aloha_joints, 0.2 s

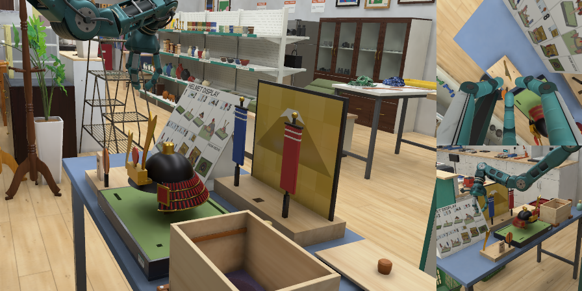R joints -15 42 68 46 -106 104, 549 213 1049, -3 6 -100, 28 -96 -7, 25, tips 0 -21 153, 18 11 153, -18 10 152. Torso joints 813. Base. Camera 46 -951 1208, 54 80 -26, 83 -55 5
[-0.257, 0.736, 1.184, 0.807, -1.847, 1.812, 0.17, 0.000, -0.021, 0.153, 0.018, 0.011, 0.153, -0.018, 0.010, 0.152, 0.813, 0.000, 0.000, 0.000]

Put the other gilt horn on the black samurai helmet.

[-0.189, 0.586, 1.239, 0.928, -1.804, 1.617, 0.17, 0.000, -0.021, 0.153, 0.018, 0.011, 0.152, -0.018, 0.011, 0.152, 0.813, 0.000, 0.000, 0.000]
